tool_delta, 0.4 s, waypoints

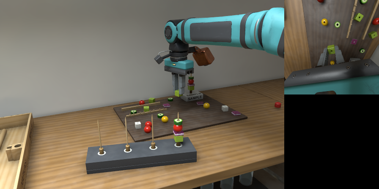R 128 301 920, 0 100 1, -61 0 80, 22. Base. Camera 419, -2 32 95, 100 5 0

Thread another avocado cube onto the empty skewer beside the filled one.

R591446456500501461497 B501500500
